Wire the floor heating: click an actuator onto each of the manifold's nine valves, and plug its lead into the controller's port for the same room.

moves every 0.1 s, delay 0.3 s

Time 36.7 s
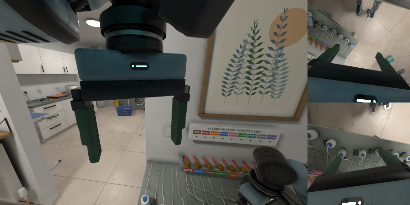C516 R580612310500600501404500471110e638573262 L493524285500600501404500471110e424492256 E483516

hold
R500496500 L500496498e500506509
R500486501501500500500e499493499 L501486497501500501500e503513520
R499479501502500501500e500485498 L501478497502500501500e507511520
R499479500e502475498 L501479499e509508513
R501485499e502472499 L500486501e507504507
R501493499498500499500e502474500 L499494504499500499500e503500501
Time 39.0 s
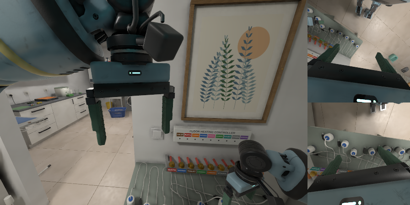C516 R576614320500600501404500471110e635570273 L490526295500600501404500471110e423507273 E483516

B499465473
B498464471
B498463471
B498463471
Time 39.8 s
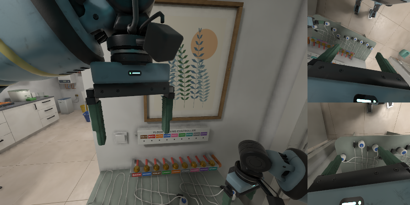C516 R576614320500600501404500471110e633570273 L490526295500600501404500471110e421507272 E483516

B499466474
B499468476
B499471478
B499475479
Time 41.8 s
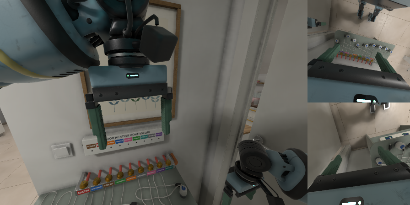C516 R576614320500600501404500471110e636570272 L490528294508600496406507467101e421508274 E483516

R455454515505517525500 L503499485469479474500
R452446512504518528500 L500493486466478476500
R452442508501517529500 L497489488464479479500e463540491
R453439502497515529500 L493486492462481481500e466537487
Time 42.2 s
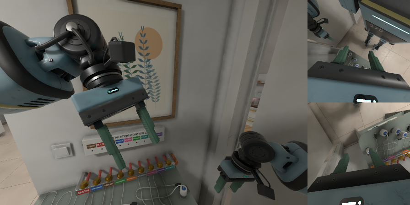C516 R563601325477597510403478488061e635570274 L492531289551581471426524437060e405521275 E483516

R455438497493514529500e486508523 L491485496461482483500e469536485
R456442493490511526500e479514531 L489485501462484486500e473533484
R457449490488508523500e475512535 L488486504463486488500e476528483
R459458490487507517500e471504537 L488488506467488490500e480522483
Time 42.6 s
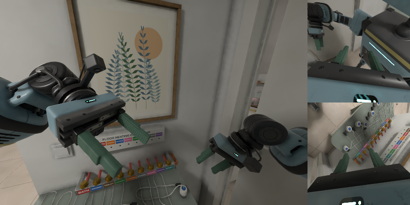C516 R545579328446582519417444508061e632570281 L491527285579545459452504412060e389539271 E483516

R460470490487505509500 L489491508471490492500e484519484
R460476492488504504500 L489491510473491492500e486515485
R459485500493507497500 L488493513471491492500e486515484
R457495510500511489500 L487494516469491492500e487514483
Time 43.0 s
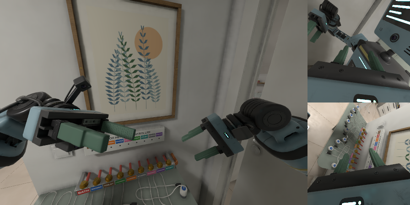C516 R524555323424563515444424534061e621574296 L485520287594502466470457414060e378551264 E483516

R457500518506514483500 L485494518467491491500
R467506531516517478500 L482497524463490490500
R481511542527516474500 L480500529459489489500
R501517545531509472500 L479504533458488489500
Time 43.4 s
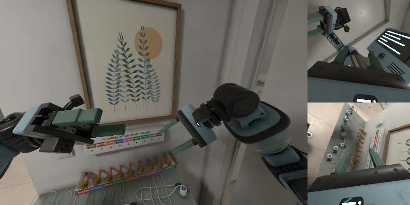C516 R505550324432571520443432546061e601567314 L480517293596478484473426438060e372557256 E483516

R519525544529501469500e499489500 L477510536458488489500
R535536536520491466500e522496493 L475516537458487488500
R546546527510485465500e535504487 L473522537458486487500
R552551516500482469500e542512482 L470529536459485487500
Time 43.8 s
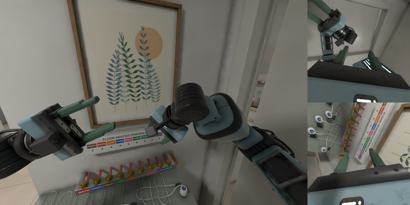C516 R500556342468575558425443533061e583554324 L470518307591463520465407487060e367563247 E483516

R553550505492481474500e545512477 L467535533460483488500
R554549495487482480500e546511472 L463543530460482488500
R554546487483483485500e546508468 L460546525461481488500
R553543480481484489500 L456553519461478488500
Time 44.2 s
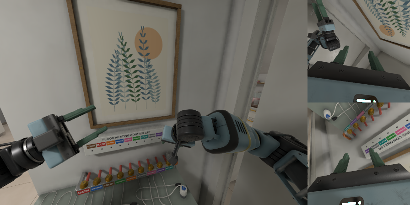C516 R519576352491578562402483506061e595555318 L457529322575472560444424533060e363566238 E483516

R549535477481485494500 L453556511461477490500
R540526477484488498500 L451559501462476491500
R530518481488491500500 L449561492463475492500
R515509489493495500500 L449561481464475493500
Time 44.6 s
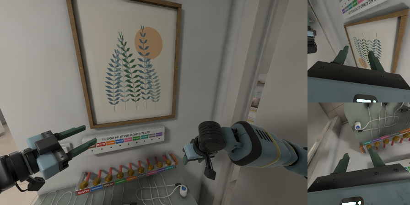C516 R543595345495592539402503482061e616558304 L439550332549505587420463547060e360570231 E483516

L449559471464475495500
R500500500 L451554461464475496500e495488482
L455548453464475497500e496488484
L460540446465477498500e497490485
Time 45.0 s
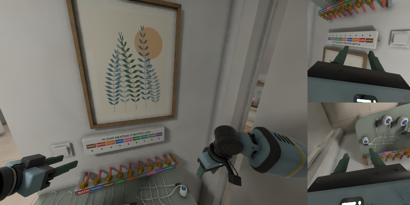C516 R554602339492597525404500471061e626558292 L419573328523545587404493529060e358568223 E483516

L465532443467479499500
L473522449472483500500
L482513459479488500500
L491506477488493500500
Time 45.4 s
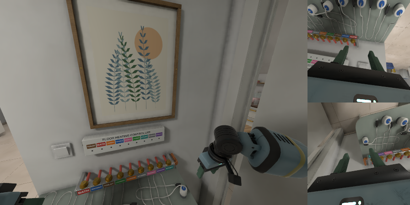C516 R554602339493597524404500471061e627558292 L398597304498587550401505487060e356563214 E483516

L497502493
hold
hold
hold
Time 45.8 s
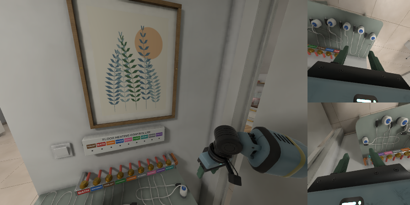C516 R554602339493597524404500471061e627558292 L391602289493597525404500471060e356561210 E483516

hold
E504509
E516533
E531565
E545594
E551607
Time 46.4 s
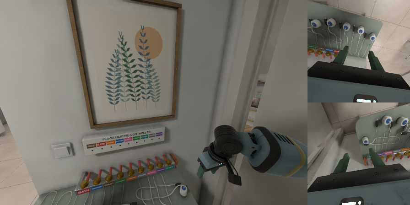C516 R554602339493597524404500471061e627558292 L391602290493597525404500471060e356561210 E484516

E548600
E535573
hold
hold
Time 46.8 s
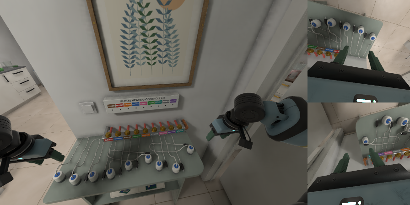C536 R572595331497597525401500487061e635551273 L403595309497597526401500487060e355554237 E493536

hold
hold
hold
hold
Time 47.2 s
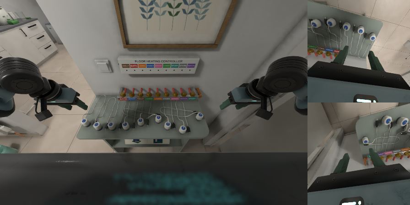C550 R583590324500597525400500499061e639546259 L413590323500597526400500499060e356550257 E500550

hold
R497512508500513500495 L496506503500512500496
R493524517500527500500 L493513505500525500500
R491532523500535500500 L489517507499532500500
R490534525500539500500 L488518507499536500500
R490536525501541499500e476518537 L488519507500538500500
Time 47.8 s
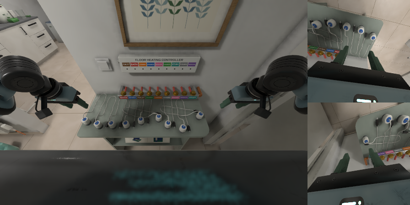C550 R583592326502597525400500507056e639547261 L412591324502597526400500507059e356550257 E500551

R490537524501541499500 L489519507501539500500
R490537523501541500500 L488519506501539500500
R491538521500539500500 L487519506500539500500
R494535515500532500500 L487519506500539500500
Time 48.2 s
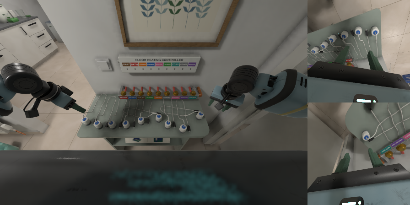C551 R579607336516597520420500561056e630555276 L408599327514597521417500556056e355550252 E500551

R496530508501523500500 L487519506500539500500e505506512
R498519503501512500500 L487519505500539500500e506506514
R499509501 L487519505501539500500
L487521505500538500500
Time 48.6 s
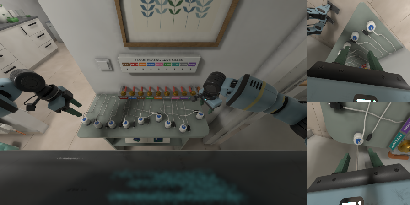C551 R575624345524597508466501594056e618565288 L402608330524597509463500593056e356553254 E500551

R500500500500500500500 L487520505500538500500
L488520504501537500500
L490520503501534500500
L493519502500525500500
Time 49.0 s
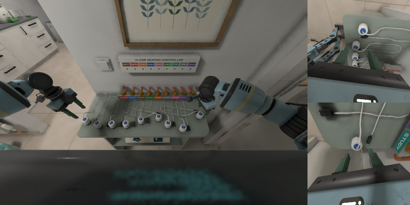C551 R574630346525597506476500597056e615568289 L397616332526597496514500599056e359557262 E500551

L496518501500516500500
L498512500500508500500
L500506500
hold
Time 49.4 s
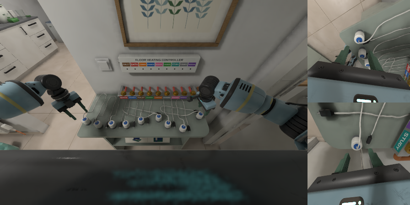C551 R574629346525597506476500597056e615568289 L392626334520596483564500576056e363561268 E500551

L500501500
hold
hold
R501511498 L499510500501500501500
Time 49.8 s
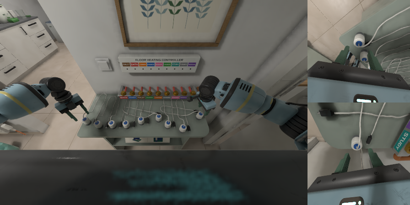C551 R574629346525597506476500597056e615568289 L392629334519596481570500572056e364563269 E500551

R501522497 L499521499
R500526498 L500526498
R500524500501500500500e497507500 L500524499e503506503
R500522500 L500522500
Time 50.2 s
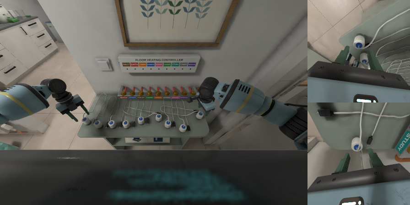C550 R575633346525597506476500597056e615569289 L391633334518597482570500572056e364563269 E500551

R500518499500500500460 L500518500500500500460
R500510500500500500460 L500510500500500500460
R500503500500500500460 L499503500500500500460
R500500500500500500490 L500500500500500500460
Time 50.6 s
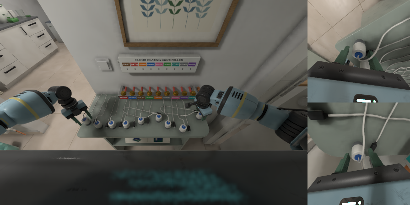C551 R575643345525597506476500597054e614573288 L391643333518597482570500572056e366567270 E500551

R500500499500500500490 L500500500500500500490
R500500500500500500490 L500500500500500500490
L500500500500500500490
R500500500
hold
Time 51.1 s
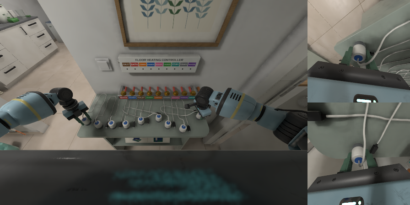C551 R575644345525597506476500597036e613574288 L391644333518597482570500572036e366568270 E500551

hold
R500498500 L500498500
R500486501500498500500 L501488501500499500500
R499472504500493500500 L503476503500495500500
R497463515500480500500 L509473507500486500500
R494459526500467500500e501477509 L518477512500476500500
R491459534500461500500e498475511 L526478519500468500500
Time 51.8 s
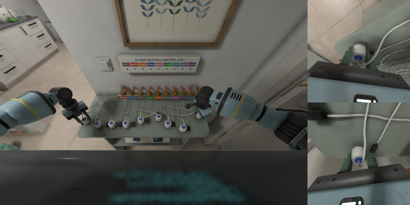C551 R575642345525597507475500597036e614573288 L391642333518597482569500572036e366567270 E500551

R490460538500460500500 L531479524500463500500
R489462539500459500500 L534480526500461500500
R490464539500459500500 L535480527501461500500
R490470537500461500500 L534480527501461500500e509497516
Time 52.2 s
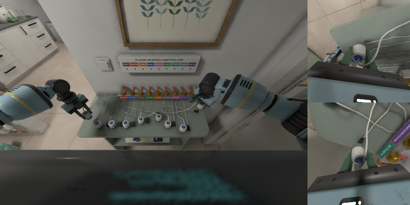C551 R573627353522596515443500582036e614564291 L397633337522597488548500588036e365564271 E500551

R491479533500464500500 L534481527500460499500e512497518
R494493524500473500500 L534481527500460499500e515499520
R497503516501484500500 L534480527501461500500e518499522
R499508508500493500500 L533482526500461500500e522499525
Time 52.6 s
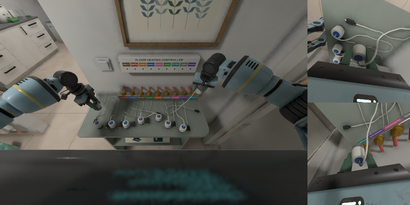C551 R567609372507597525404500527036e610557297 L413622351525597505484499599036e369564277 E500551

L532481527500460500500e526497527
R500500501 L531481527500460500500
L530484525501462500500
L526489523501464500500
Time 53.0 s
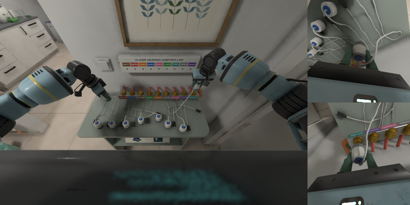C551 R566609380500597526400500500036e606556300 L428614362518597518431499572036e377564286 E500551

L520494521500468499500
L513501516500478499500
L507506511500487500500
L502507506
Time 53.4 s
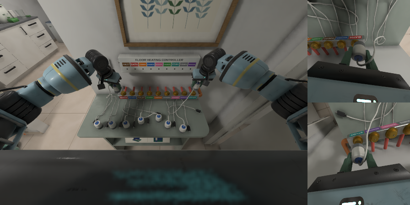C551 R566609380500597526400500500036e605556300 L441607374505597526403499522036e391562298 E500551

L500503502501499500500
L499501500
L500500500500500500500
L500500500
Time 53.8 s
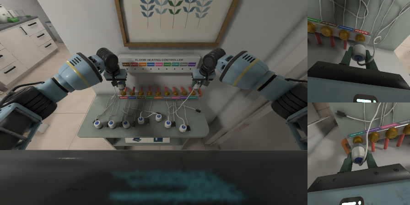C551 R566609380500597526400500500036e605556300 L445608379500597526400500500036e399563303 E500551

hold
R500502500 L500502500
R499511499500499500500 L500511499
R499521499 L500520498499500499500
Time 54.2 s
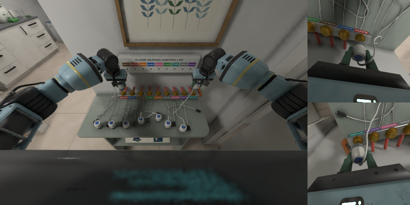C551 R566609380500597526400500500036e606556300 L445609379499596526400500499036e399563303 E500551

R499523500 L500523499
R499519501 L500520500
R500518500 L500518500e501504499
R500521500 L500520500
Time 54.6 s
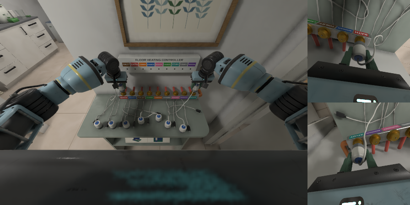C551 R565614380500597526400500499036e605558300 L445614379500597526400500499036e399565302 E500551

R500521500 L500518500
R500519500 L500515500
R500508500e502499501 L500508500
R500500500 L500501500
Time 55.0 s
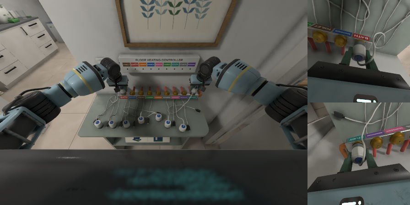C550 R565618382500596528400500499036e604561302 L445619381501596527400501499036e400567303 E500551

R500499500 L500499500
R500498500
hold
hold
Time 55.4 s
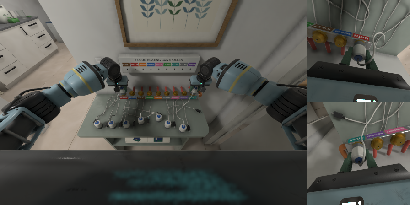C550 R565619381500596527400500499036e605560301 L445619380500596526400500499036e399567302 E500551

hold
hold
L500498500
hold
hold
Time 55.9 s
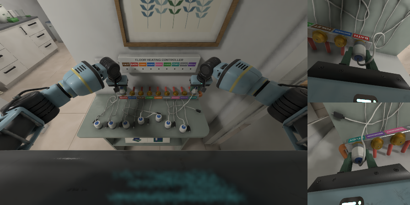C551 R565619380500596526400500499036e605560299 L445619379500597526400500499036e399567301 E500551

R500499500500500500512 L500498500500500500512
hold
hold
hold
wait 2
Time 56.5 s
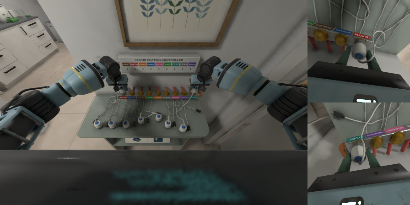C551 R565618381500596527400500499048e605559300 L445617379500597526400501499048e399566302 E500551

R500493499 L499494499
R500479499 L500481500
R500471498500497500500 L501472499500502500500
R499475495500491500500 L502475497500507500500
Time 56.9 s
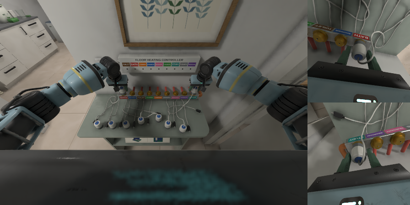C551 R565619380500596526400500499048e605560300 L445618379500597526400500499048e399567302 E500551

R495482488500482500508 L504481493500515500508
R491488479500472500500 L509486487500525500500
R487495471499465500500 L514492481500533500500
R485502465499462500500e517499486 L518498476500537500500e490498495
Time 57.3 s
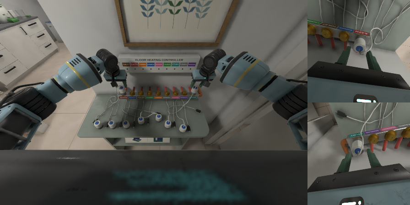C551 R565608379498596527400500492048e607556299 L445608378502597526400500504048e398563302 E500551

R484507463500460500500e516500486 L520504474499538500500
R484510463500460500500 L520507475499538500500
R483514462499461500500 L521512474500538500500
R483515463499461501500 L521514474500538500500
